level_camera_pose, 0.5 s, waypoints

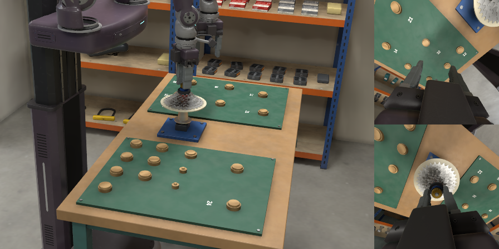R 16 626 1660, 0 100 0, -45 0 89, 34. L 97 596 1887, 1 100 0, -96 1 -26, 67. Base. Camera 793, 2 42 91, 100 -4 0
R504657665500600500455500589034 L524649722501600500404501474067 B500500500

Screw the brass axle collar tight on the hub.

R504657666500600500403500524034
